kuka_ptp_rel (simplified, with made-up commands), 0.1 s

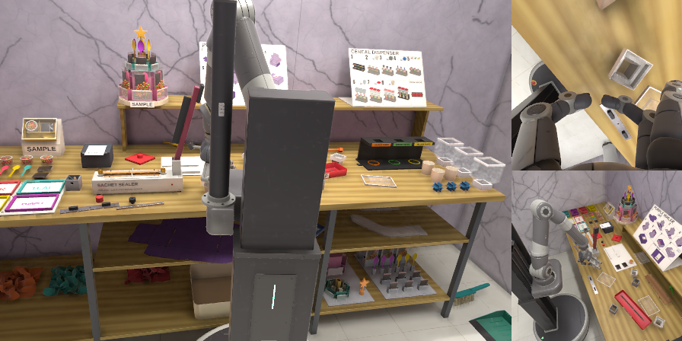R joints -59 21 -29 137 11 28 32, 379 180 76, 4 -3 -100, 91 -41 5, 15, tips 0 -20 158, 30 119 162, 0 18 160, -30 122 160. Torso joints 734. Base. Camera -1008 149 739, 91 -8 -40, -6 -100 7

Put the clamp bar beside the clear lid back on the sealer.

PTP_REL {A1 3.89, A2 -0.02, A3 1.12, A4 1.23, A5 2.65, A6 -1.94, A7 -8.98}
